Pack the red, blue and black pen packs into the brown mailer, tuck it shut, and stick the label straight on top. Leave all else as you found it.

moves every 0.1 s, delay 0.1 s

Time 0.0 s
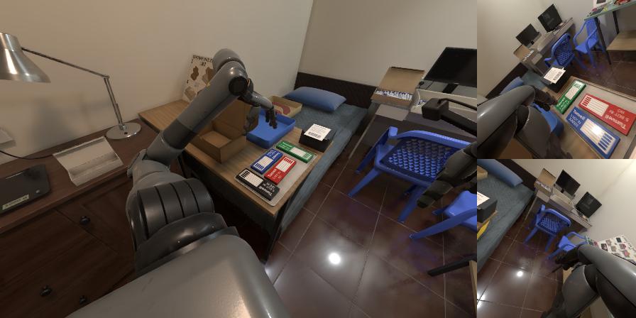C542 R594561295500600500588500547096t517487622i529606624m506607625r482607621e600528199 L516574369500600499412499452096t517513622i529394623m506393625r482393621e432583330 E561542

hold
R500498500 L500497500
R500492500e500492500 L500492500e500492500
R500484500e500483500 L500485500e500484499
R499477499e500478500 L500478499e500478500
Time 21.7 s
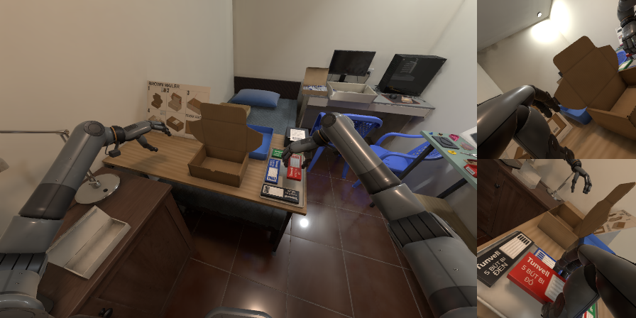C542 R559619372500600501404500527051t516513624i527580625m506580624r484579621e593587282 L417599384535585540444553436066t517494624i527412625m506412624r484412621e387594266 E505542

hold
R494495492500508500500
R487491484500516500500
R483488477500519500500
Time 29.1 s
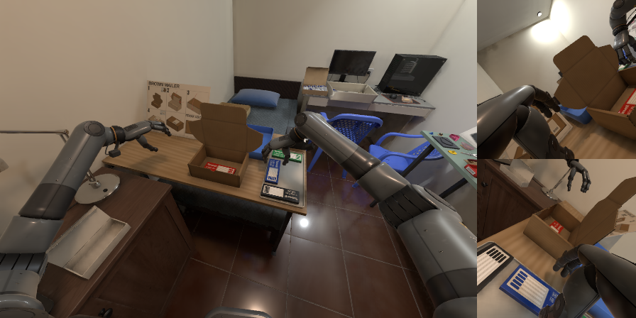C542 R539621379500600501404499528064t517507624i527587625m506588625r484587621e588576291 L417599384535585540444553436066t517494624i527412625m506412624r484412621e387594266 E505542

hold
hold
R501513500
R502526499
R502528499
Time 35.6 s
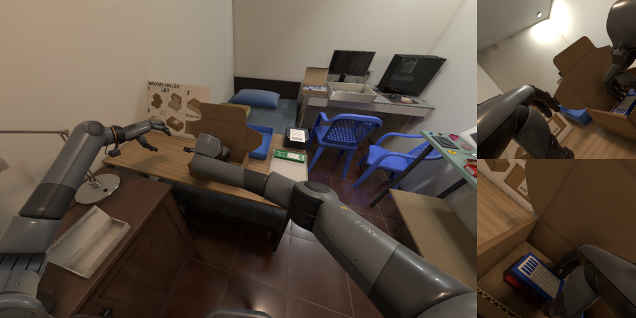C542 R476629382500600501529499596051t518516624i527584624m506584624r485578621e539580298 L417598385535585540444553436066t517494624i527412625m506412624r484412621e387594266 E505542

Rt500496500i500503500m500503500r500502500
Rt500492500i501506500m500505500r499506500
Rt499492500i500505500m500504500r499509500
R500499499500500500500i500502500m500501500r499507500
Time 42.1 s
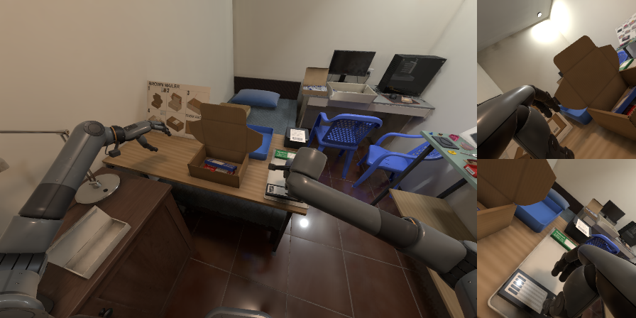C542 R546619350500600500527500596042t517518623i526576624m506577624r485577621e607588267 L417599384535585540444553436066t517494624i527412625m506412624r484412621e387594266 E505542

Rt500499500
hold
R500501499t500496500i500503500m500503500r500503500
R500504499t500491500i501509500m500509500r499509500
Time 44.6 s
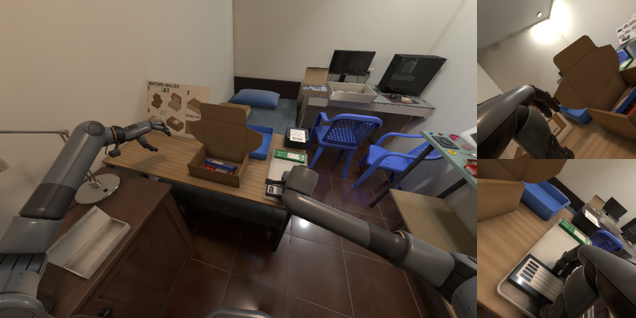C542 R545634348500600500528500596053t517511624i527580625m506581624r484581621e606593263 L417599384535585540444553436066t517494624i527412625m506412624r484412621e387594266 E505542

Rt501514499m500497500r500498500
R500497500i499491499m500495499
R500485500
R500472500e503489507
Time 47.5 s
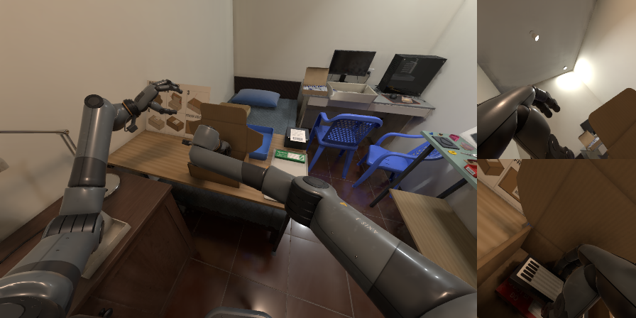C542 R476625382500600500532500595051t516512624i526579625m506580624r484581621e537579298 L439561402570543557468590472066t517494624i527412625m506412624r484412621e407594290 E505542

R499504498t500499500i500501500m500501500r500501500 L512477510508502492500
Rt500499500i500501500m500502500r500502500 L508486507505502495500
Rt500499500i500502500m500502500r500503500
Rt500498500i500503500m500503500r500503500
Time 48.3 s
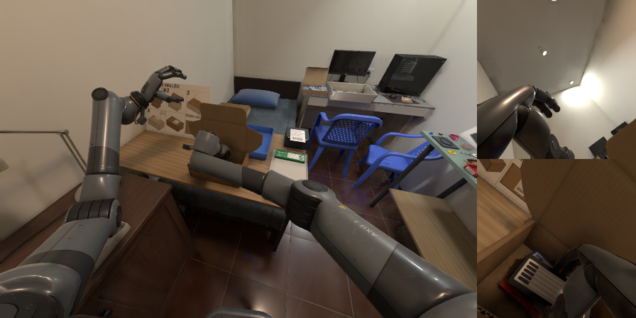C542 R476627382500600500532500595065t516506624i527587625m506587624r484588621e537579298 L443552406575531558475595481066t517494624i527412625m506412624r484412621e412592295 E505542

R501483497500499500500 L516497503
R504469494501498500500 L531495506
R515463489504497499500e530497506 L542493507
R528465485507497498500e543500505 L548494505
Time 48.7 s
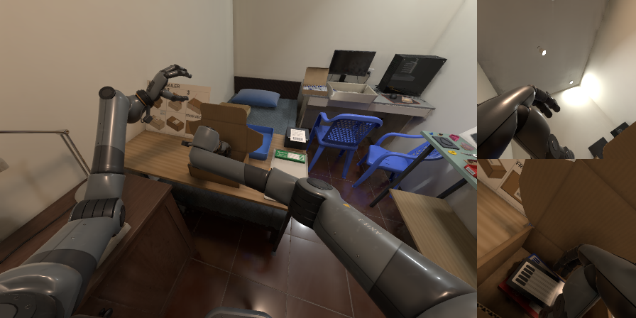C542 R477618380500600502530498595066t517505624i527588625m506588624r484588621e545578300 L452551408575531558475595481066t517494624i527412625m506412624r484412621e416592297 E505542

R538472483509498497500 L547497501e511505502
R543479483511498497500 L543499497e509507499
R545484483513497496500 L540501493e509508497
R547487482513497496500 L539503491e509509496
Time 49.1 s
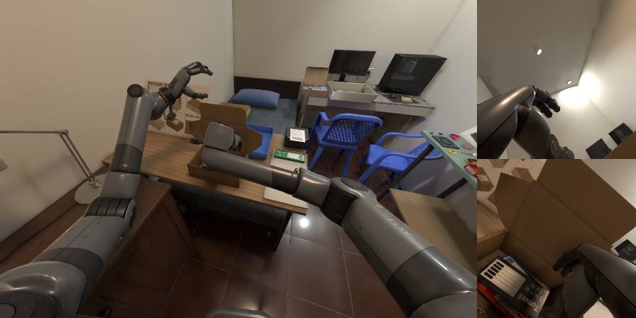C542 R491607374503599515526484595066t517505624i527588625m506588624r484588621e561580299 L470550409575531558475595481066t517494624i527412625m506412624r484412621e419593297 E505542

R548489482512498496500 L532508491
R549490484512498497500 L523512491
R548490487513498497500 L508513486
R545489491513498496500e545495473 L496512480500500499500
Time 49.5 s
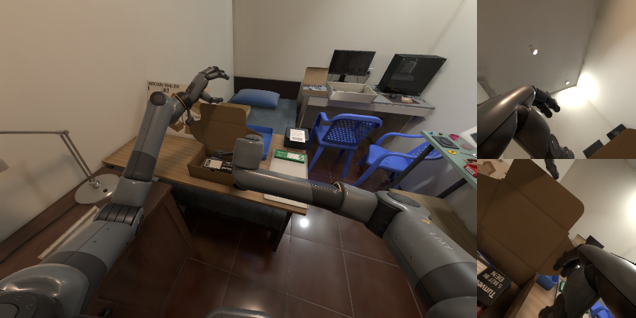C542 R512602368507593535521464591066t517505624i527588625m506588624r484588621e584583290 L484553405575531558475595481066t517494624i527412625m506412624r484412621e423598295 E505542

R535487501514497496500e535491478 L491514473501500498500
R524486513515497497500e523493484 L489519470502500496500t501506499
R516487521516497498500e514495490 L490528473503500496500t501510499
R513488525516496498500 L492536479503500496500t501514499
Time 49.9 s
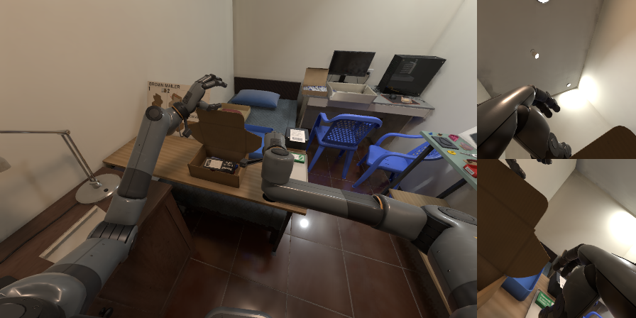C542 R528594370510581558514441580066t517505624i527588625m506588624r484588621e601580281 L480557392576526560479596484055t516483624i527412625m506412624r484412621e419609283 E505542

R510490528516496498500 L496544488502501496500t501520499
R507491530516496498500 L497540495502501496500t500516498
R503492530517496498500 L499539501
R500493529517496499500e492502506 L499531503
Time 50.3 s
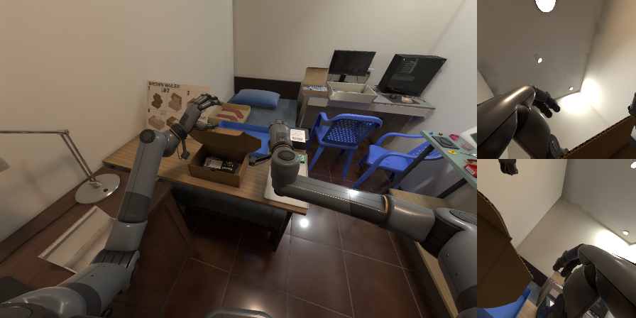C542 R532588381508564576508423564066t517505624i527588625m506588624r484588621e601580279 L478573385577522560483598486069t517497623i527412625m506412624r484412621e424617273 E505542

R496496529517496499500 L491514494499500501500
R495498528515496498500 L479495484498499502500t500503500
R496500516509497499500 L465489489498499503500t499500500e472497490
L454492499498499503500t500499500e474491499
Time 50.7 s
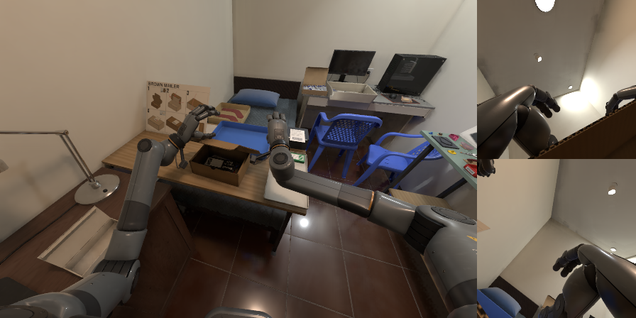C542 R531586393506545589502411545066t517505624i527588625m506588624r484588621e596582282 L472576381576525560481597484073t517501623i527412625m506412624r484412621e418617268 E505542

L449496509497499503500t500498500
L450500516497499503500t500498500
R501501501500500500500 L452502522497499504500t500497500
L456503526497499504500
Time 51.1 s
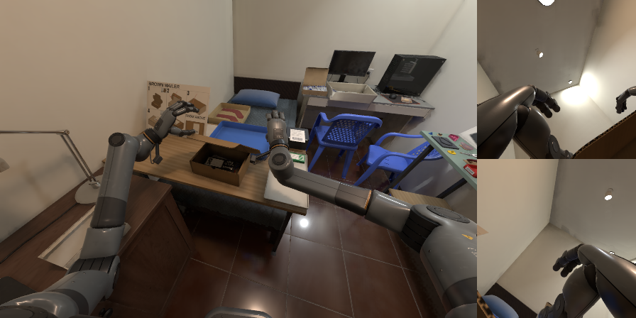C542 R530586394505544590502410544066t517505624i527588625m506588624r484588621e596582283 L450575387573531561476595480069t517497623i527412625m506412624r484412621e411611273 E505542

R500500500 L465505534497499503500t500498501
L476509542497498503500
L489513547497498504500
L499517548497498504500
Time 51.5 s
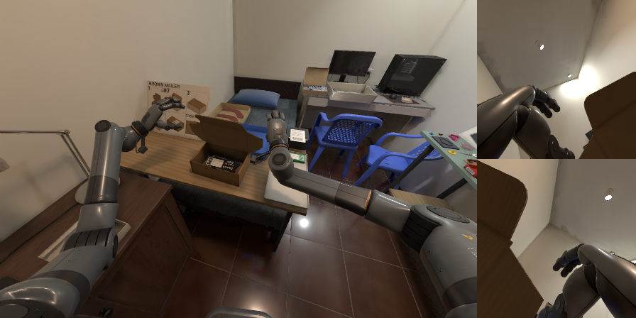C542 R531586394505544590502410544066t517505624i527588625m506588624r484588621e597582283 L436579403571537560472593475067t517495624i527412625m506412624r484412621e412599289 E505542

L509519542497498504500
L515518532497498504500
L512511518
hold
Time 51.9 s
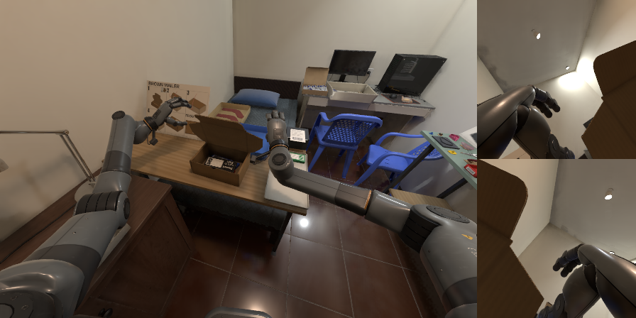C542 R530586394505544590502410544066t517505624i527588625m506588624r484588621e596582283 L439586419568543560468590471067t517495624i527412625m506412624r484412621e418586301 E505542

hold
hold
R500498485502500500500 L498484495500501500500
R499497470504500500500e512502488 L497467489501502499500
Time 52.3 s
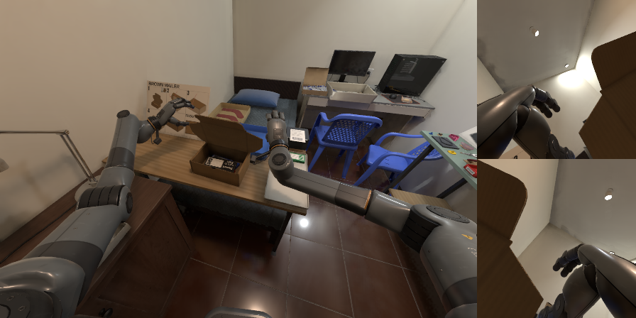C542 R530586393505543590502410543066t517505624i527588625m506588624r484588621e598582282 L440586420567544560467590471067t517495624i527412625m506412624r484412621e417587300 E505542

R494495460505500500500e512503487 L499456483502502498500e486508489
R487493460506500499500e506506491 L504454479502503498500
R474495472505500499500e493510501 L515459476502503498500
R465497488505500500500e479511512 L525467475502502497500
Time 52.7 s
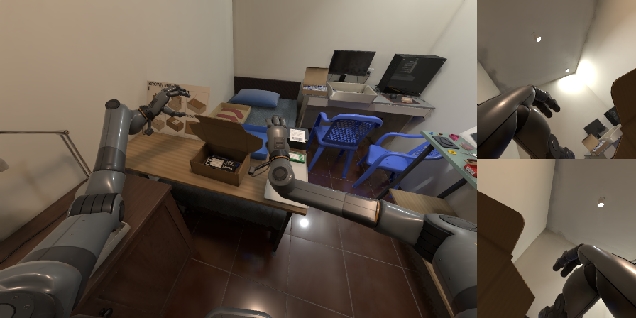C542 R526583378505536593501407536066t517505624i527588625m506588624r484588621e599584279 L441567412570541558468591474067t517495624i527412625m506412624r484412621e412591295 E505542

R464498505505500500500e471509519 L534475475502503497500
R470498517503500500500e471505519 L539481476502503498500
R484499521502500500500e480500514 L541488478502503498500
R498500520 L540493480502503497500
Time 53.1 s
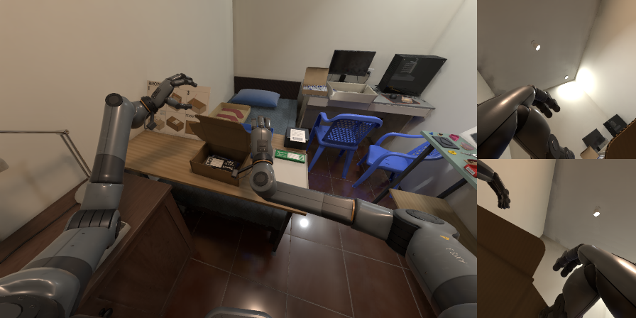C542 R512583381505531595501405531066t517505624i527588625m506588624r484588621e588587286 L457557401574537557471593478067t517495624i527412625m506412624r484412621e412598289 E505542

R503501512 L540497483502503498500
R502499504 L541500485502503498500
L538501486501503497500
L533501488501502498500
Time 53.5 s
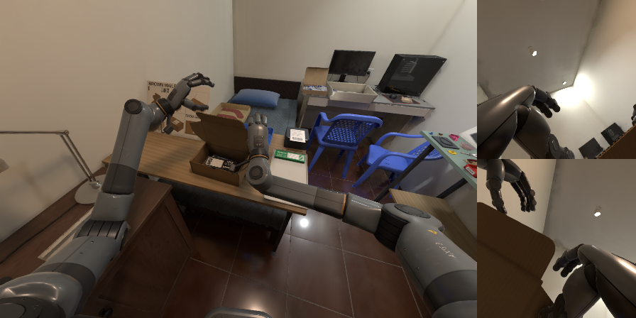C542 R513583385505530595501405530066t517505624i527588625m506588624r484588621e587587287 L474556393577533554473594481067t517495624i527412625m506412624r484412621e416604287 E505542

L520501493501502499500
Rt500501500 L507500498
hold
Rt499501500
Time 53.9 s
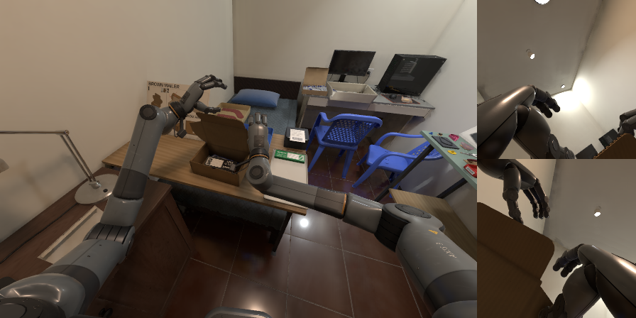C542 R513583385505530595501405530066t517505624i527588625m506588624r484588621e587587287 L481556391579531553474595483067t517495624i527412625m506412624r484412621e418605287 E505542

R499500500 L499502499
R495497503504500500500 L498509496501500499500
R490495505507500500500 L496518492502499497500
R492497504 L494522489503500495500
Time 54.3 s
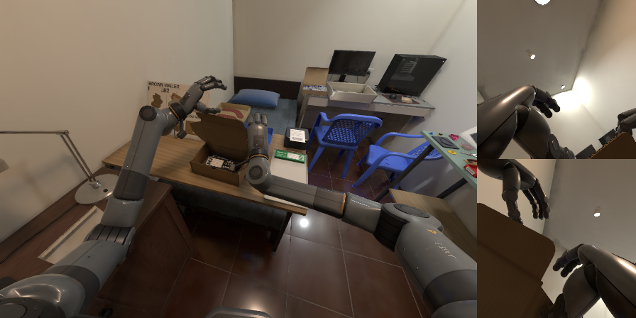C542 R511582386505527596501404527066t516505624i527588625m506588624r484588621e584587288 L481558390579529553475596484066t517494624i527412625m506412624r484412621e419608284 E505542

L494524489504500495500
Rt501500500 L495526491504500495500e511517482
L496528494503500495500
R500500501 L498530499502500496500t499504499
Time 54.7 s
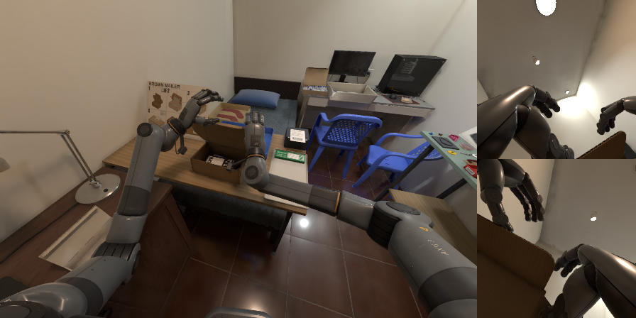C542 R510581387505524597501403524066t517506624i527588625m506588624r484588621e584587289 L478568385581521555483598489064t518492624i527412625m506412624r484412621e424615276 E505542

L501530504t498505499
L503526510
R500501501501500500500 L505521514t498505499
L504513510
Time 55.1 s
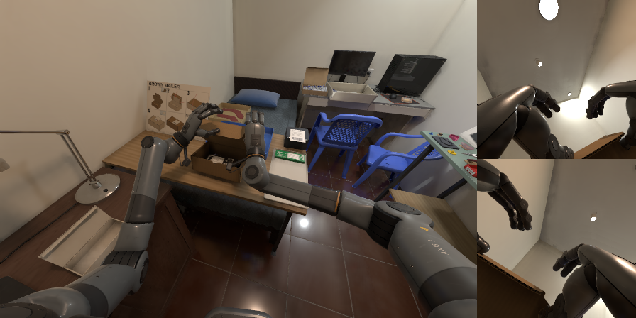C542 R510581387505524597501403524066t517506624i527588625m506588624r484588621e584587289 L479578387581518555485598490064t517492623i527412625m506412624r484412621e429617276 E505542

Lt498507500
L500503501500500500500t499508500
L500502501t499508500
R500500500 Lt499508499
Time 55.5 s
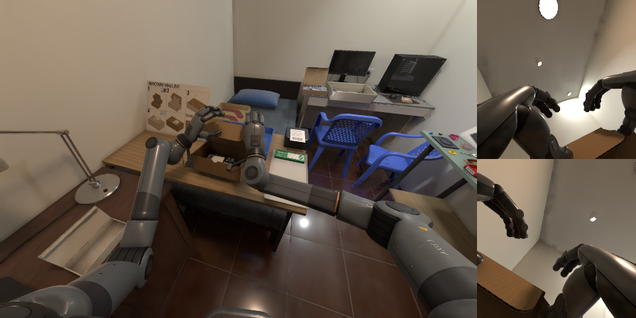C542 R510581387505524597501403524066t517506624i527588625m506588624r484588621e584587289 L480580388582517555486598490064t516493623i527412625m506412624r484412621e430617277 E505542

L500502502500500500500
R500501497 L498499498
R498502492499500500500 L496494492500499500500t500507500
R497502489499501500500 L494491488500498500500
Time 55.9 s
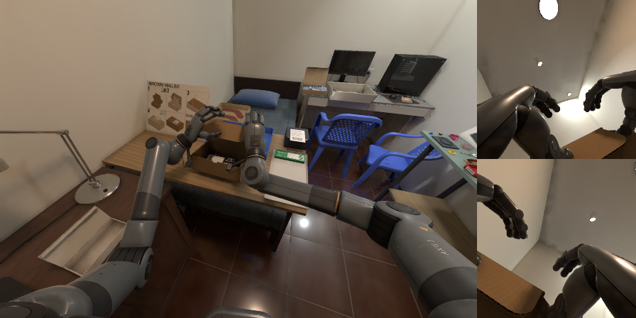C542 R509581385505524597501403524066t517506624i527588625m506588624r484588621e584587288 L479579387582517555486598490067t517495623i527412625m506412624r484412621e429617275 E505542

R497501488 L493491486
R498502487499501500500 L490494484
R502503485e506501496 L488496483500499501500t498503500
R509504484500501500500 L482498482499499502500t498502500
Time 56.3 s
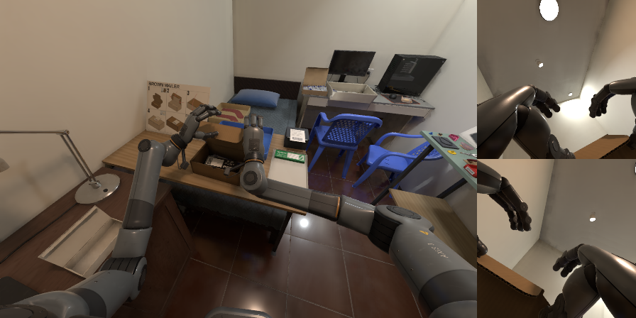C542 R509582381506525597502403525066t517506624i527588625m506588624r484588621e585589287 L476576381581517556486598490070t517498624i527412625m506412624r484412621e427619271 E505542

R515503485500501500500 L475500482498499502500t498501500e480502482
R521503487499501500500 L466501493499499502500t499499500e481497491
R526503489 L458501509499500502500
R529504496500501500500 L454502519499500501500t500498499
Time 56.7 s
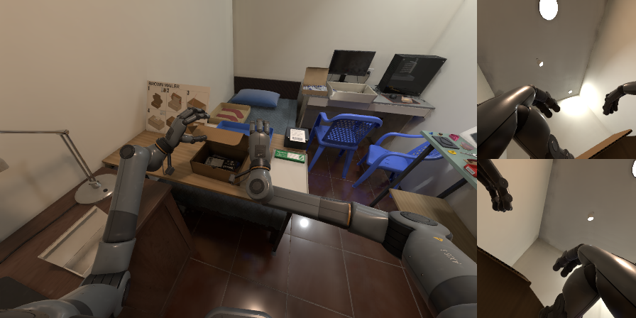C542 R516583373507526596502403526066t517506624i527588625m506588624r484588621e594588281 L463576376579521558483598487070t516498624i527412625m506412624r484412621e418618266 E505542

R529504504500502500500 L454502521499499501500
R523503514 L456503524499499501500t500499499
R515502523499501500500e502492504 L458503528499499501500t501499500
R509501529 L467505535499499501500
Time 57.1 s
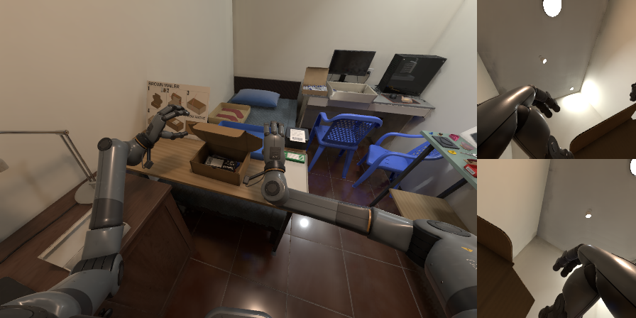C542 R527585376509526596502403526066t517506624i527588625m506588624r484588621e598586279 L443577386578523558481597486067t516496623i527412625m506412624r484412621e413611275 E505542

R507501530499501500500 L477508543499499502500t501499501
R505501520 L489511548499498502500
R503500508 L499513549
L510513542499498501500
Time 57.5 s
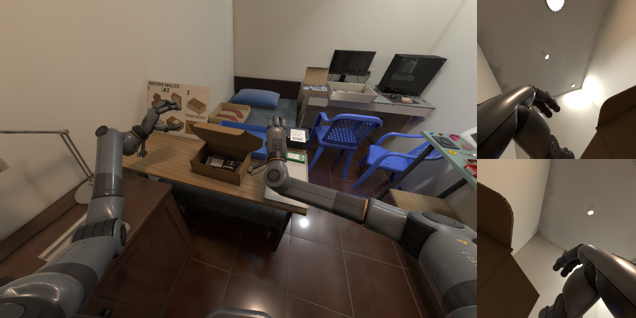C542 R530585386510527596503404527066t517506624i527588625m506588624r484588621e596585281 L434581405577525559480597485067t517495624i527412625m506412624r484412621e416595294 E505542

L518513535498497502500
L516511522
hold
L501502501
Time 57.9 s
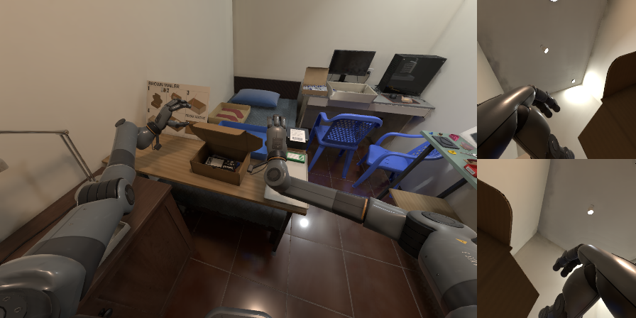C542 R530585386510527596503404527066t517506624i527588625m506588624r484588621e596585281 L440586417575527560479596483066t517494624i527412625m506412624r484412621e419582304 E505542

hold
hold
hold
R491501498501500500500 L505501494501500499500
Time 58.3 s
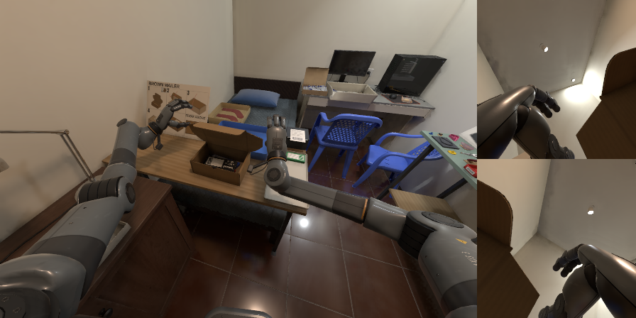C542 R530585386510527596503404527066t517506624i527588625m506588624r484588621e596585281 L440586418575528561478596483066t517494624i527412625m506412624r484412621e420583304 E505542

R481503495503500500500 L510503486
R478504489 L508505479501500499500
R480505485500500500500e492506503 L504505476e504537474
R477505484497500500500e491505503 L507505473499500501500e503534473
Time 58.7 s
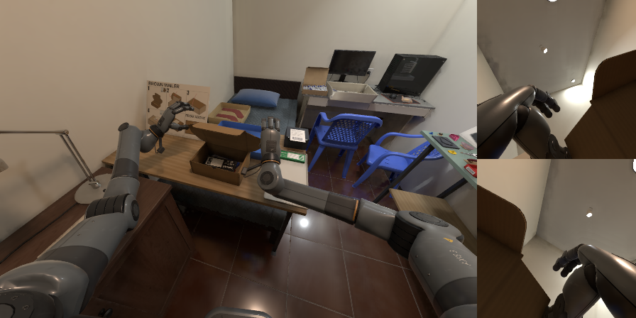C542 R523587383510525596502403525066t514506623i527588625m506588624r484588621e592588282 L443587411575526561479596484067t515495624i527412625m506412624r484412621e421599294 E505542

R473503486495500501500 L512504473497501503500
R468500490493500501500t507501501 L519501475495501504500t506498500
R468499496492500501500t507501501 L521500479494500505500t506498500
R470498502495500501500 L524499484496500504500
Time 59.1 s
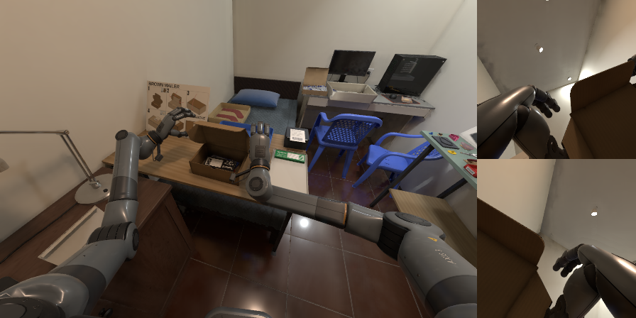C542 R512588378510533594502406533067t515504623i527588625m506588624r484588621e585591285 L448589400573534559473594479067t515495623i527412625m506412624r484412621e420609282 E505542

R474499506498500501500t504502500e477501512 L524499488t504498501
R484499505t503502500 L516499494
L506499498
Rt502502500 Lt502497500
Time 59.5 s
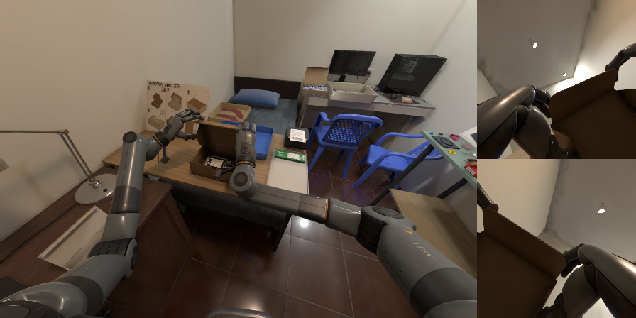C542 R503588380510536593503407536067t518505624i527588625m506588624r484588621e578591288 L456588396572537559471593477067t518496624i527412625m506412624r484412621e421612279 E505542

R500499499 Lt501497500
R499501498t501502500 L500501498
R495508491501499500500 L498507491499499501500
R491515483503497500500t500502500 L496513483498497502500t501498500
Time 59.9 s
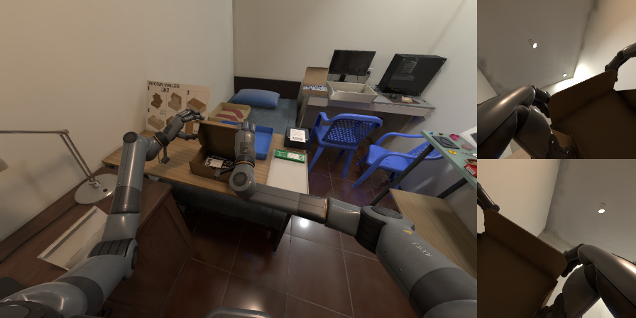C542 R502588379510536593503407536066t518506623i527588625m506588624r484588621e578592288 L456589395572537559471593477066t518494624i527412625m506412624r484412621e420613277 E505542

R490519477504498500500 L494515477498498502500
R491519475 L493515475498499502500t500499500
R493517476496500501500i500499500e499509493 L492516477497500503500
R494515477490500501500t500500501i500498500 L492516478496500505500
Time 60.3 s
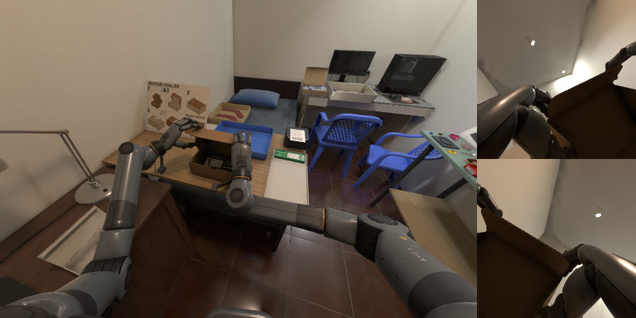C542 R498596370507533594502406533066t518507623i527590625m506589624r484588621e578597285 L453596386569542559468591473066t517493624i527412625m506412624r484412621e418618266 E505542

R495514479485500501500i500497500 L492516478493500508500
R495513480482500501500 L492516478491501510500t501500500i500502500
R496513481481500501500i500497500 L493516480490501511500t500501500e476494482
R496515482481500501500t499499499 L494517483489500512500m500502500
